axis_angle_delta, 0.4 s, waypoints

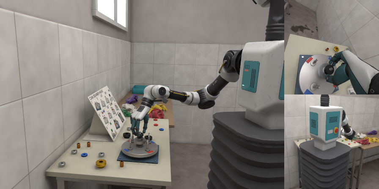R 414 -336 966, -1 -1 -100, 76 64 -1, 37, tips 15 21 125, 23 73 126, 6 73 125, -10 40 64, -21 39 59. Base. Camera 570 702 1379, -15 -97 -20, -99 15 2

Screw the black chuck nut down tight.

position: 0.2 0.0 -0.6; rotation: 0.02 -0.01 1.00 45.2; gripper: 1.6; thumb: 0.0 0.7 0.0; index: 0.0 -0.6 0.0; middle: 0.0 -0.5 0.0; ring: 0.0 0.0 0.2; little: 0.0 0.0 0.1
base: 0.0 0.0 0.0
